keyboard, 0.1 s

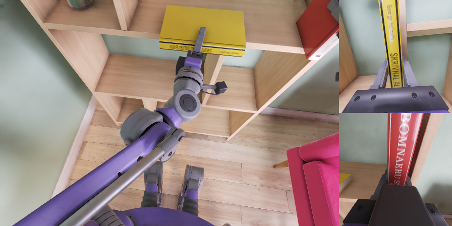R 408 238 396, 14 14 98, 99 0 -14, 32. L 92 333 403, 28 0 96, 0 100 0, 32. Head 8 64. Camera 1269, 0 90 44, 100 0 0

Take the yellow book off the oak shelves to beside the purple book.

R> x32 L> x32
